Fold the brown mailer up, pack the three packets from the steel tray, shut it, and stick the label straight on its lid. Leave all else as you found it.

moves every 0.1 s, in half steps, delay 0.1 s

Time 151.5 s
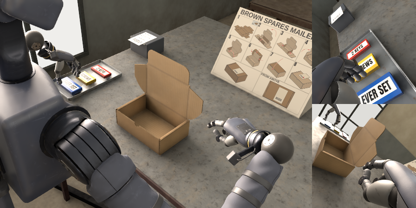C538 R551681441483591539462458582000t533578595i529610622m505540564r490537559l478538555e524684353 L414703553500600500428500430063t515492625i521415625m504414625r488413622l472411609e328673498

L500524500
hold
hold
Lm500501500
Lt500496500i500505500m500505500r500504500l500504500
hold
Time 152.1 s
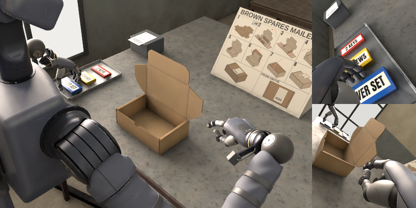C538 R551681441483591539462458582000t533578595i529610622m505540564r490537559l478538555e524684353 L414708553500600500428500430061t515492625i521416626m504416625r488414622l472413610e327673497

Lt500496500m500505500r500505500l500504500
Lt500496500i500505500m500505500r500505500l500504500
Lt500496500i500505500m500505500r500505500l500504500
Lt500496500i500505500m500505500r500505500l500504500
Lt500496500i500505500m500505500r500505500l500504500
